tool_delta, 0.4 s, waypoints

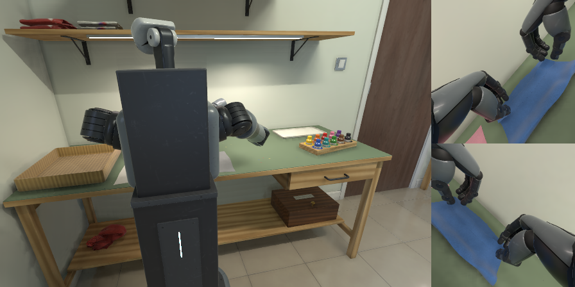R -34 425 1348, -1 100 4, -34 -4 94, 10, tips 17 34 123, 25 60 125, 6 60 125, -14 61 121. L -193 431 1332, 4 99 11, -16 11 -98, 9, tips 17 -34 124, 25 -60 125, 6 -60 124, -14 -61 121. Base. Camera 489, -1 36 93, 100 2 0

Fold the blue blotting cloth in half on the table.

R505503534499500499502t500499500i500501500m500500500r500500500 L488512526493499498502t500502500i500499500m500500500r500500499 B500500500
